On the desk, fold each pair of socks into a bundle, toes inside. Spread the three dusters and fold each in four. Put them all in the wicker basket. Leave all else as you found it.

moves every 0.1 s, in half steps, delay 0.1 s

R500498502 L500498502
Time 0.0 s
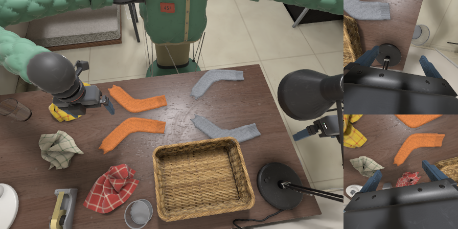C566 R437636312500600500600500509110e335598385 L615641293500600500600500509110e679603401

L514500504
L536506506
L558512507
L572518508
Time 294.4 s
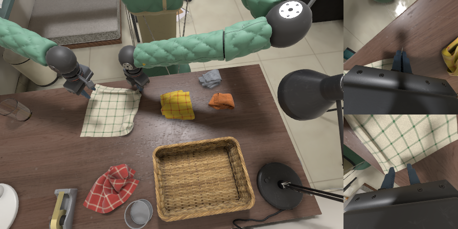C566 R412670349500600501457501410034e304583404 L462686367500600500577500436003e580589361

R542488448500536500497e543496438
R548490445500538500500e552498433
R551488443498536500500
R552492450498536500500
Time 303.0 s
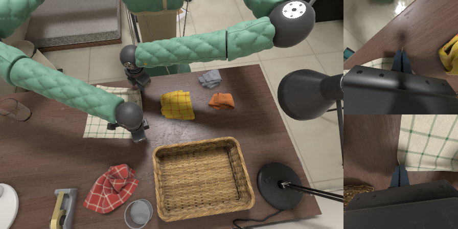C566 R467686308500600500465501594002e356595358 L464684366500600500577500436003e582588361

L512474503
L520482504
L526490503
L530496503
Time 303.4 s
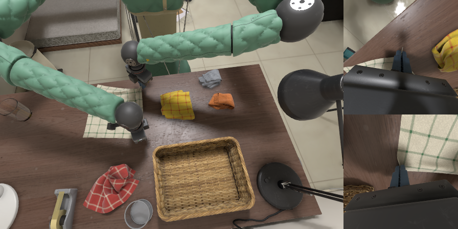C566 R467686308500600500465501594002e356595358 L467681367500600500577500436003e586585363

L532498504
L520508504
L504518502
L494524501
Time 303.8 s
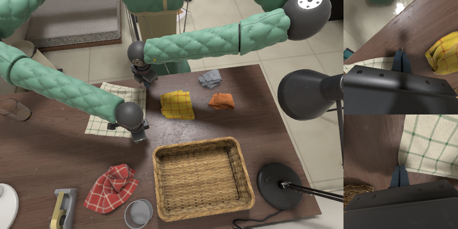C566 R467686308500600500465501594002e356595358 L471683367500600500577500436003e589586364

L492524501
L494518503
L496512504
L498506502
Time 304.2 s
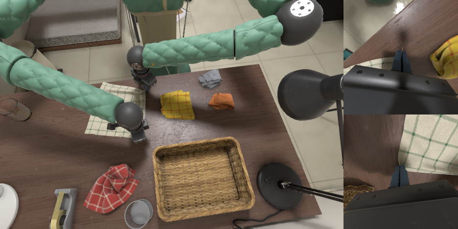C566 R467686308500600500465501594002e356595358 L469688367500600500577500436003e587590363

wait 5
L500500502
hold
hold
hold
R502498500 L502500502500500500510
R502498498500500500510 L502500502500500500507
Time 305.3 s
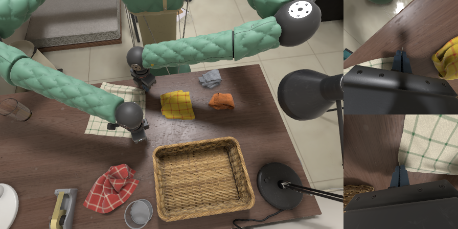C566 R467686308500600500465501594002e356595358 L469688367500600500577500436003e587590363

R502498496500500500506
R502498496500502500508 L500498502500500500507
R502498496
R502498496500500500508 L502496502500500500514
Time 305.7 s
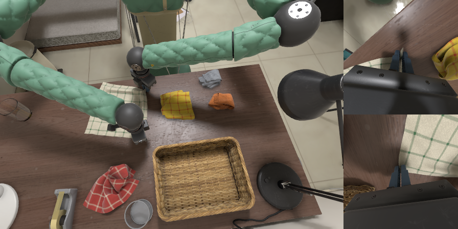C566 R467687307500600500466500594009e357595358 L469688367500600500577500436017e587590363

R502498496
R502498496500500500503 L502498502500500500506
R502498496
R502498496 L500498502500500500503
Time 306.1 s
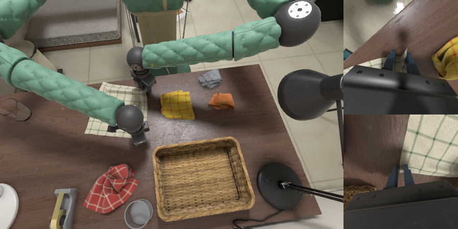C566 R468687305501600500466500594016e358596358 L469688367500600500577500436029e587590363

R502498498
R502498498
hold
hold
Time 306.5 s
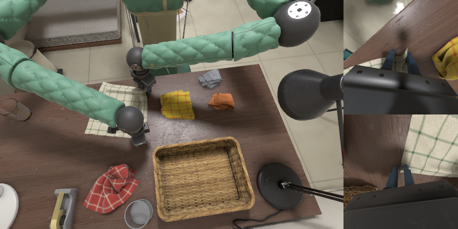C566 R468687305501600500466500594016e358596357 L469688367500600500577500436032e587590363

R502496502
hold
R502494502500500502503 L502496502
R502488500 L502486502e502494500
R502480498 L502474502e502484500
R500470498 L502466502
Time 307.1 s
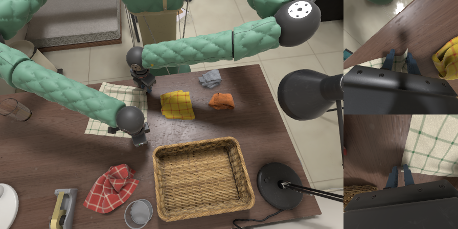C566 R468686304500600500466500594019e358595357 L469687367500600500577500436032e587588363

R498464500500498500504 L502462502
R494460503500488500500 L500460498500508500500
R491458505500476500503 L501460494500516500503
R485460510500472500500 L501466492500518500500
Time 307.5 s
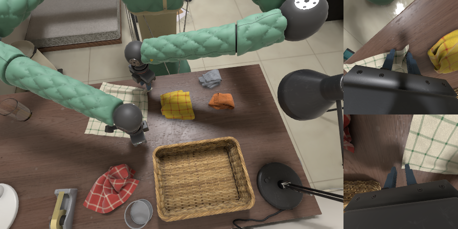C566 R467679304500600500460500592026e356591358 L469679366500600500574500433032e588583363

R482462516500474500500 L503472488500518500504
R480468516500478500500 L503478488500514500500
R484474514500484500500 L503484490500512500500
R491486509500492500500
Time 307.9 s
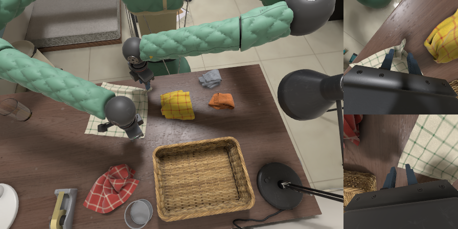C566 R463672307500600500445500583026e351588361 L469674364500600500566500425036e589580364

L502496498
hold
hold
R496494504500492500503e509498495 L500496500500502500500
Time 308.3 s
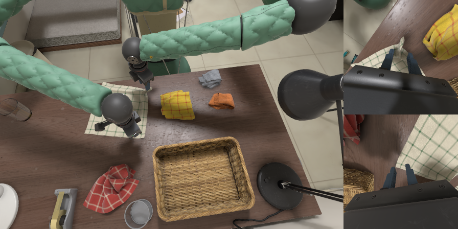C566 R462671307500600500443500582026e351588361 L469674363500600500564500423036e589580364

R488492503500482500500 L500496500500506500500e498500498
R478490502500474500500e491504505 L500494496500508502500
R473488503500470500500e485508508 L503494494498508502500
R469494507500464502500 L503500494500510500500
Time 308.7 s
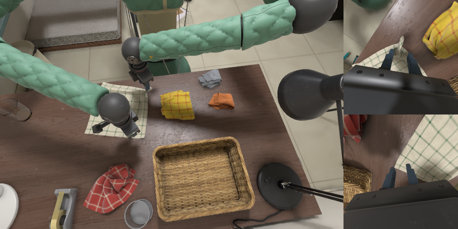C566 R459670307501600500432500573029e347586363 L469673362500600500561500421036e589580364

R470486503498462500503 L501492490500512500503
R467488506500462500500 L503494490500512500500
R469490511500462500500 L503494492500510500500e498498500
R469490511500460500500 L503494490500512500500
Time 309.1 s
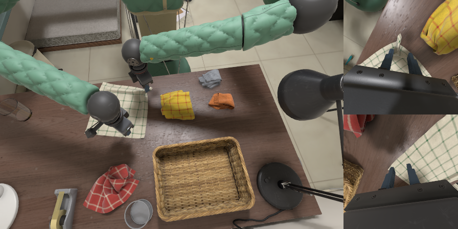C566 R452669308500600500414500551032e341585367 L469673360500600500554500416039e589579364

R469492511500462500503 L503496490500512500500
R468492513500462502500e483498512 L503496488498512500500
R468496515500462502500e480496514 L503496488498512500500
R468496515500462500500 L501496488500512500500
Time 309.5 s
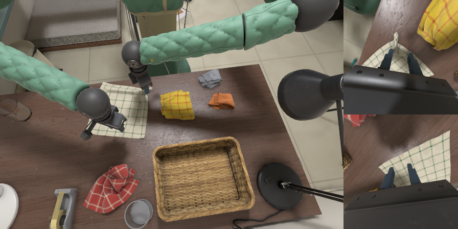C566 R445667310500600500403500525035e336584371 L470672357500600500547500411039e589577364

R466498514500460500500 L501498488500512500503
R468496517500460500500 L502498486500512500500
R466496518500460500504 L504496486500512500500
R463496522500462500500 L504498486500512500500
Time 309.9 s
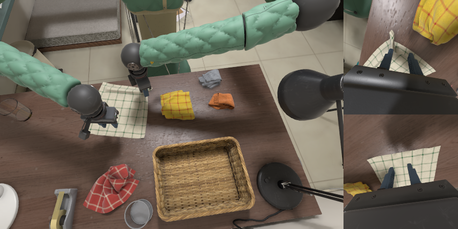C566 R437668313500600500400500495035e329584376 L470673354500600500538500408042e589577364

R463498526500462500505 L504496484500512500500
R462498530500462500500 L502498482500512502500
R462498530500462500500e477498524 L502498482500512502500
R464498530500462500500 L504498482498512500503
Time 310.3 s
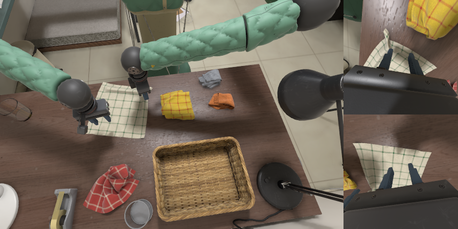C566 R429668319501600500405500468040e322584383 L470673350500600500530501405042e589578364

R464498532500462502500 L504496482498512500500
R466498534500460502500 L502496484500514500500
R470500533500462500503 L502498486500514500500
R472502533500462500500 L502498484500512500500
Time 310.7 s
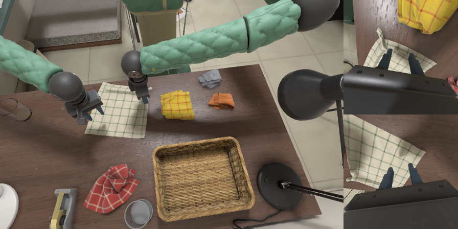C566 R421668325500600500419500442040e315584390 L470672347500600500520500402045e589578364

R476500534500462500504 L504498484500512500500
R480500534502462500500 L504498486500514500500
R482504532502462500500e486500515 L503498488498514500500e492500497
R484508532500462500500 L501502488498514500500
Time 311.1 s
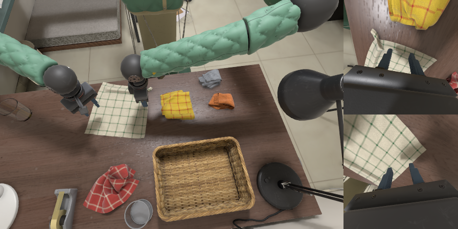C566 R416669332500600500439500421044e310584396 L471673343500600500510500401045e589578364

R484512532500460500500 L501504488500514500500
R486516533500460500500 L501508490500516500500
R486518533500462500503 L501510490500516500503
R490520531500464500500 L501512492500514500500
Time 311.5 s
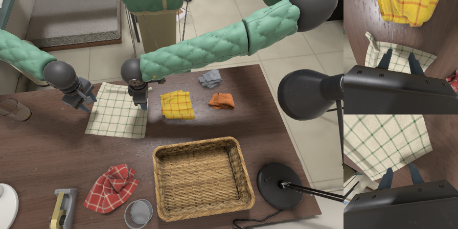C566 R412672338500600500464500407044e306586401 L471674340500600500499500400045e588579364

R493520529500468500500 L501510492500512500500
R495516524500474502500 L501508494500510502500
R498510520500480500500e498498500 L500506496500508502500
R501504512500488500500e502498496
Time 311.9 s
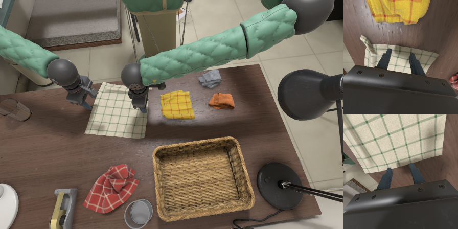C566 R410677344500600500486500401047e305587404 L471677338500600500491500400048e588581364

L502500502498502500500
hold
hold
R500504502 L498504504
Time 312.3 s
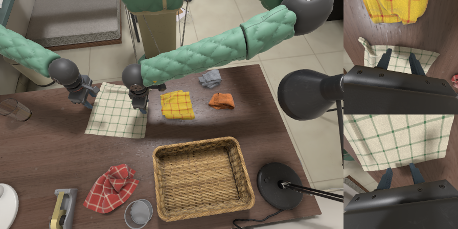C566 R410678345500600500489500401047e305587404 L471678338500600500489500401048e588581363

R500512502 L496514504
R502522502 L495522506
R502528502 L495526506
R502530502 L498530504500500500500e483524492
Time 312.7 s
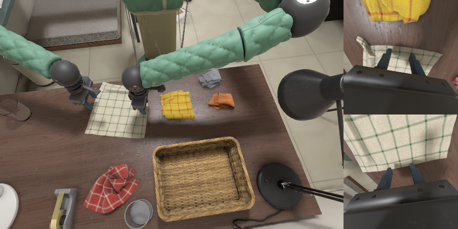C566 R410681345500600500489500401047e305589403 L470681339500600500489500401048e586584363

R502528502 L500530502e483520492
R502524502 L500524502
R502518502 L502518502
R502506502
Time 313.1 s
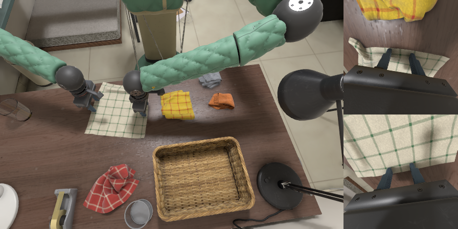C566 R410688345500600500489500401047e306591402 L469688339500600500489500401048e585587362

L502500502
hold
hold
R500500502500500500494 L502500502500500500493
hold
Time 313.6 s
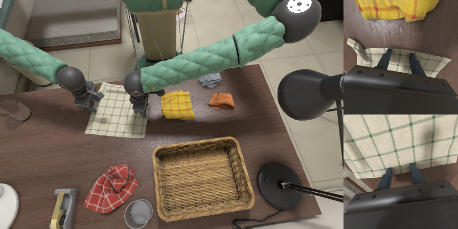C566 R410688345500600500489500401047e306591402 L469688339500600500489500401048e585587362

hold
hold
R502500502500500500494 L502500500500500500494
hold
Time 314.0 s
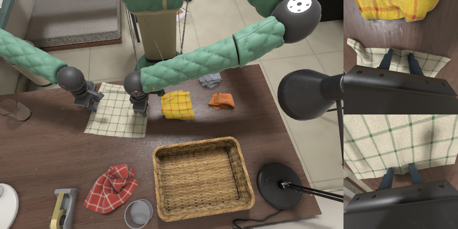C566 R410688345500600500489500401036e306591402 L469688339500600500489500401035e585587362

L502500502
hold
R500500502500500500494 L502500502500500500494
hold
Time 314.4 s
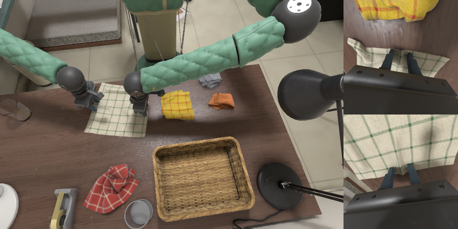C566 R410688345500600500489500401030e306591402 L469688339500600500489500401030e585587362

hold
hold
R500500502500500500493 L502500502500500500494
hold
hold
